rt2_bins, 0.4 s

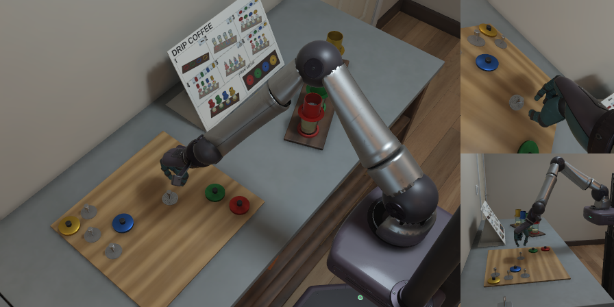R 623 185 949, -1 -1 -100, 99 12 -1, 13, tips 15 27 124, 15 66 126, 6 44 74, -10 40 66, -22 39 59. Base. Camera -35 720 2180, 39 -46 -80, -76 -65 0

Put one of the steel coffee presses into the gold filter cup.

0 131 140 120 128 128 131 221 128 128 128 128 128 128 128 128 128 128 128 128 128 128 128 128 128 128
